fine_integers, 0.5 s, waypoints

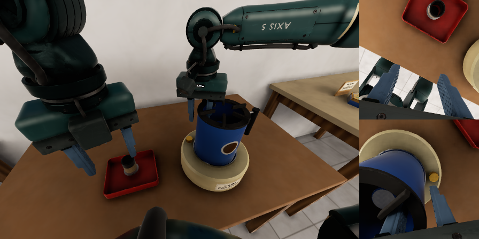R 402 -113 204, 0 -5 -100, 38 93 -4, 33. L 271 83 239, 1 1 -100, 40 -91 0, 58. Base. Head -9 39. Camera 114 -13 439, 77 -12 -63, -15 -99 0
40188,-11303,20380,6003,30747,-736,3265,27145,8311,23856,-30679,-6478,-155,5762,0,0,0,-1505,6821

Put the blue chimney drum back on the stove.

39516,-12427,27060,6002,30742,-731,6965,27138,8312,23863,-30680,-6479,-155,5762,-11,7,0,-1508,6814
